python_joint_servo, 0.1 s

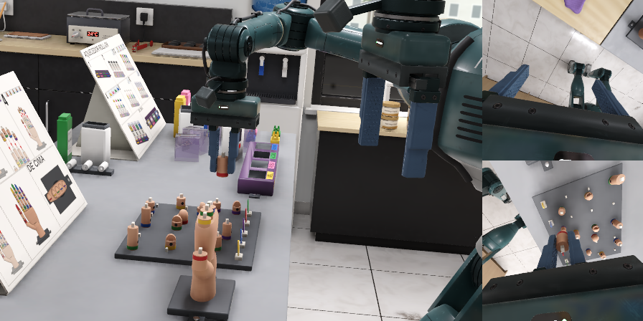R joints 101 44 -99 104 98 -88 -10, 452 -185 161, -1 0 -100, 94 -35 -1, 19. L joints -15 124 33 105 126 -93 31, 379 340 332, 0 0 -100, 0 -100 0, 110. Torso joints 362. Base. Camera 684 1033 512, -20 -94 -27, -98 19 7
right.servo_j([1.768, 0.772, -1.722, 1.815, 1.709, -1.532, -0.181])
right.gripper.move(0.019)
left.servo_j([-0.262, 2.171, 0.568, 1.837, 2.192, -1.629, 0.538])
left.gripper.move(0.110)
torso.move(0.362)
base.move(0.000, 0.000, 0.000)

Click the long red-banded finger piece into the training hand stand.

right.servo_j([1.796, 0.585, -1.701, 1.681, 1.762, -1.553, -0.149])
right.gripper.move(0.000)
left.servo_j([-0.262, 2.169, 0.567, 1.838, 2.191, -1.628, 0.537])
